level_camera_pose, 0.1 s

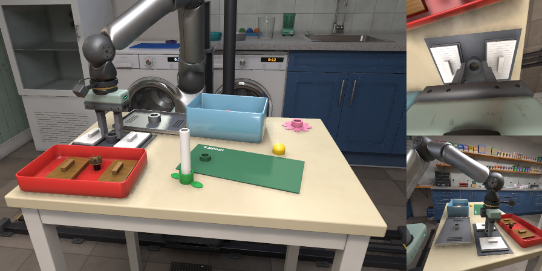R -257 331 753, 0 100 0, -96 0 27, 37. Camera 360, 0 41 91, 100 1 0
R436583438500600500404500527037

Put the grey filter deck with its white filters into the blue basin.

R436574438500600500404500527027
